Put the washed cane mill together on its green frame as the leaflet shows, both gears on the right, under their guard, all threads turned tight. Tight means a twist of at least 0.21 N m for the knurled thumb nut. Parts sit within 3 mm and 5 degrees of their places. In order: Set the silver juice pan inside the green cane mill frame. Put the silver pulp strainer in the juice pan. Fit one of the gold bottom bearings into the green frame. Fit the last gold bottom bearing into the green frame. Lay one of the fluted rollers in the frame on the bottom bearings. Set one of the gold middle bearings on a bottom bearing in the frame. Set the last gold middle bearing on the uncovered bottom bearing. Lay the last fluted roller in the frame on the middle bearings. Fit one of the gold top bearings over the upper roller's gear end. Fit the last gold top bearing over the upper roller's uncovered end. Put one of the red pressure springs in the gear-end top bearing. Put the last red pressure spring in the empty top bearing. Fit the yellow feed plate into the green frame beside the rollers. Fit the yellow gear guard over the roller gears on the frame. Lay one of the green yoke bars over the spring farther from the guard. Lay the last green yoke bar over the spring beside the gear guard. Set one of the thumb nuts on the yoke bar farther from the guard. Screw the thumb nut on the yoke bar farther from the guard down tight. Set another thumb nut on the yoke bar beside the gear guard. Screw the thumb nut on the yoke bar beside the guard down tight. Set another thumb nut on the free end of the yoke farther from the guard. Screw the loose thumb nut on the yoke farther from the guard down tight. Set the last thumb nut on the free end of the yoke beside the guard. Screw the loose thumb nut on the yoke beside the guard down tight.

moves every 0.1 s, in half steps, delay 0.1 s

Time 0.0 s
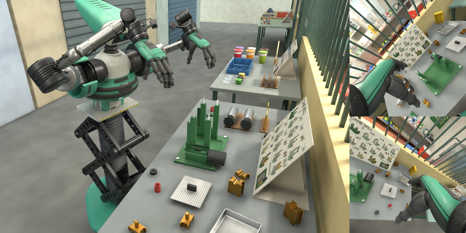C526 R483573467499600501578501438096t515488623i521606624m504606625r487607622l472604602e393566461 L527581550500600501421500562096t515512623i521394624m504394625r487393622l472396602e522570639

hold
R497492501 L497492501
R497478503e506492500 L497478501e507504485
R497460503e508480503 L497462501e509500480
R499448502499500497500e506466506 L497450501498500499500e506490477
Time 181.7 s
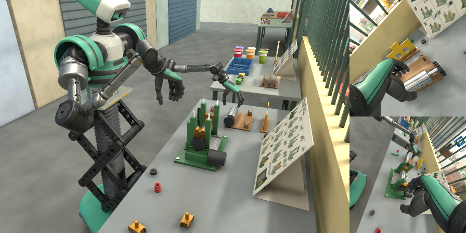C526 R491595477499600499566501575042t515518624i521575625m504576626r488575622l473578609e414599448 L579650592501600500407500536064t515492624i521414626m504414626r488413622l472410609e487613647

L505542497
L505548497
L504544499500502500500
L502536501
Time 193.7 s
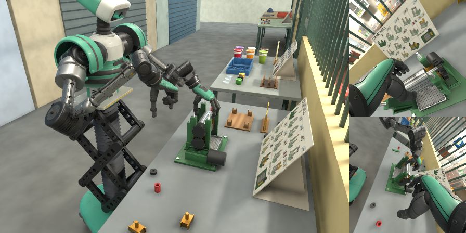C526 R487605464503600497565501576046t515504624i515586626m506544574r490540567l479539560e400601447 L533627519501600502406500535062t515492624i521415626m504414625r487414621l473412609e497610604

R473566417494496494500t500512500i500489500 L501430509500504500500
R473566417494496494500t500510500i500488500 L503434522500508500500
R472564419494498494500t500509500i500494500 L513442551500514500500e520480540
R472564419494498494500t500509500i500494500 L523448577497518501500
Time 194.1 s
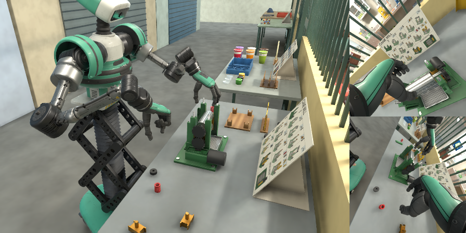C526 R481620446508599493563500578024t515518624i515571626m506544574r490540567l479539560e390603449 L533612522501600502408501539062t515492624i521415626m504414625r487414621l473412609e500606606

R474564420492498493500t501502500i501494499r500500499 L528456594497520501500
R474564420492498493500t501511497i502483496m500500497r500500497l500500498 L529464596499518502500
R473564417494498494500t500503500i500499500m500499500r499500500l500500499 L531468597499516502500
R473566417494496494500t500507499i500495499m500500499r500500499 L532470595499514502500
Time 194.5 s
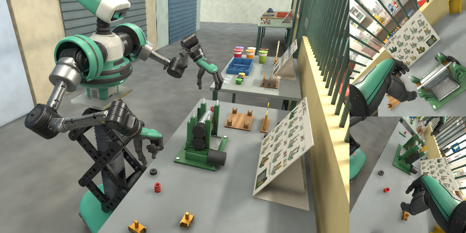C526 R476632430513599489562501578014t515525624i516563624m506544574r490540566l479539559e387605450 L538604539501600500413501550062t515492624i521415626m504414625r487414621l473412609e501605619

R473566417494496494500t500497501i499508502m500500502r500500501l500500501 L532468595500514500500
R474564420494498494500 L529470596500514500500
R475560422494498494500i499506501 L528470592500514500500
R477556429494498494500 L525472582501514503500
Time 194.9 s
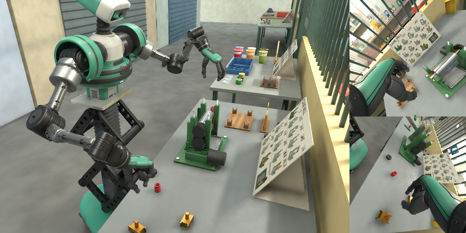C526 R470648410519597485560500580013t515527624i516566625m506544574r490540566l479539559e390606450 L544597562501600500420501560062t515492624i521415626m504414625r487414621l473412609e499602638

R484542446494498494500 L518478561501510503500
R491526465 L511486537500506500500
R496512482 L504494518500504500500
R498504493 L502496507
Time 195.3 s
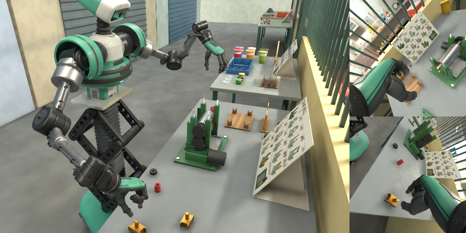C526 R467655400523596483559500581014t515526624i515567625m506544575r490540566l479539559e393606450 L548593573501600500424501565062t515492624i521415626m504414625r487414621l473412609e498601644

L501498503
hold
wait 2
L499500502
L500500500
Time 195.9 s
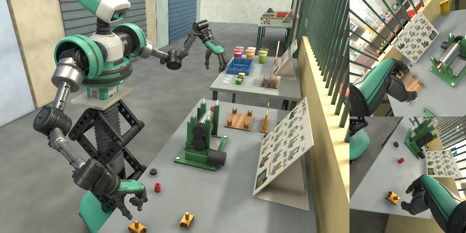C526 R467656399522596483559501580014t515526624i515567625m506544575r490540566l479539559e394606450 L548593574500600500425500566062t515492624i521415626m504414625r487414621l473412609e497600644

hold
hold
R501502498 L500500500
R501516498
R503530499499498497500
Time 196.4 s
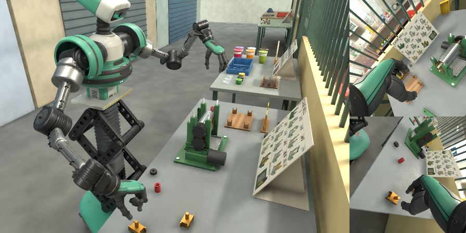C526 R467656399522596483559501580014t515526624i515567625m506544575r490540566l479539559e394606450 L548593574500600500425500566062t515492624i521415626m504414625r487414621l473412609e498600644

R503538499
R502540501 L500500500
R500536500
R500528500
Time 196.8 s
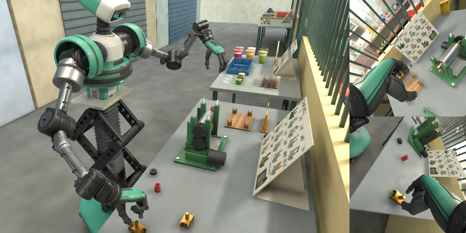C526 R467666398523596482559501581014t515526624i515567625m506544575r490540566l479539559e397608451 L548593574500600500425500566062t515492624i521415626m504414625r487414621l473412609e497601644

R500516500
R500506500
hold
Rt500502500i500497500
Rt499504500i500495500
